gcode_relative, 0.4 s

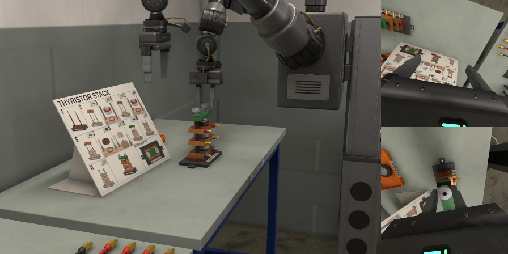R 413 -46 189, 0 0 -100, -100 -2 0, 34. L 449 311 328, 0 0 -100, 0 100 0, 110. Base. Camera -77 1575 487, 31 -92 -22, -95 -32 0

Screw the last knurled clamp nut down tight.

T1 G91 G1 X0.5 Y0.7 Z0.1 A0.0 B0.0 C-7.9 S47.5
